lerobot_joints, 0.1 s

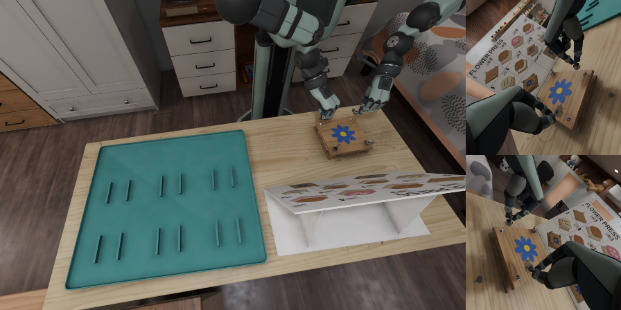R joints 118 24 60 136 53 39 -6, 418 -40 85, 10 9 -99, 92 36 13, 0, tips 13 32 104, 14 43 105, 6 38 53, -8 36 47. L joints 117 44 57 134 38 28 -40, 428 89 83, 4 -10 -99, -86 50 -9, 0, tips 14 -32 104, 15 -43 105, 6 -38 53, -8 -36 47. Torso joints 656. Base. Camera 797 -431 619, -51 10 -85, 25 97 -4
{"right_j1.pos": 117.7, "right_j2.pos": 24.4, "right_j3.pos": 60.2, "right_j4.pos": 135.9, "right_j5.pos": 53.0, "right_j6.pos": 38.5, "right_j7.pos": -6.4, "right_grip.pos": 0, "right_thumb_x.pos": 13.0, "right_thumb_y.pos": 32.3, "right_thumb_z.pos": 103.9, "right_index_x.pos": 14.0, "right_index_y.pos": 42.9, "right_index_z.pos": 105.2, "right_middle_x.pos": 5.6, "right_middle_y.pos": 37.8, "right_middle_z.pos": 52.8, "right_ring_x.pos": -8.3, "right_ring_y.pos": 36.2, "right_ring_z.pos": 46.8, "left_j1.pos": 116.9, "left_j2.pos": 43.7, "left_j3.pos": 56.7, "left_j4.pos": 134.1, "left_j5.pos": 38.3, "left_j6.pos": 27.9, "left_j7.pos": -39.6, "left_grip.pos": 0, "left_thumb_x.pos": 14.4, "left_thumb_y.pos": -31.9, "left_thumb_z.pos": 103.9, "left_index_x.pos": 15.3, "left_index_y.pos": -42.6, "left_index_z.pos": 104.8, "left_middle_x.pos": 5.7, "left_middle_y.pos": -37.9, "left_middle_z.pos": 52.9, "left_ring_x.pos": -8.5, "left_ring_y.pos": -36.3, "left_ring_z.pos": 47.1, "t1.pos": 655.9, "forward.pos": 0.0, "left.pos": 0.0, "turn_left.pos": 0.0}

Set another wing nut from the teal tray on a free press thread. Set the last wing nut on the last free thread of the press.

{"right_j1.pos": 117.7, "right_j2.pos": 24.4, "right_j3.pos": 60.2, "right_j4.pos": 135.9, "right_j5.pos": 52.9, "right_j6.pos": 38.4, "right_j7.pos": -6.3, "right_grip.pos": 0, "right_thumb_x.pos": 14.7, "right_thumb_y.pos": 42.2, "right_thumb_z.pos": 100.3, "right_index_x.pos": 16.4, "right_index_y.pos": 31.9, "right_index_z.pos": 101.1, "right_middle_x.pos": 5.6, "right_middle_y.pos": 37.8, "right_middle_z.pos": 52.7, "right_ring_x.pos": -8.2, "right_ring_y.pos": 36.2, "right_ring_z.pos": 46.7, "left_j1.pos": 116.9, "left_j2.pos": 43.9, "left_j3.pos": 56.7, "left_j4.pos": 134.1, "left_j5.pos": 38.1, "left_j6.pos": 27.7, "left_j7.pos": -40.0, "left_grip.pos": 0, "left_thumb_x.pos": 16.0, "left_thumb_y.pos": -40.9, "left_thumb_z.pos": 100.9, "left_index_x.pos": 16.0, "left_index_y.pos": -32.7, "left_index_z.pos": 100.8, "left_middle_x.pos": 5.7, "left_middle_y.pos": -37.9, "left_middle_z.pos": 52.8, "left_ring_x.pos": -8.4, "left_ring_y.pos": -36.4, "left_ring_z.pos": 47.1, "t1.pos": 656.0, "forward.pos": 0.0, "left.pos": 0.0, "turn_left.pos": 0.0}
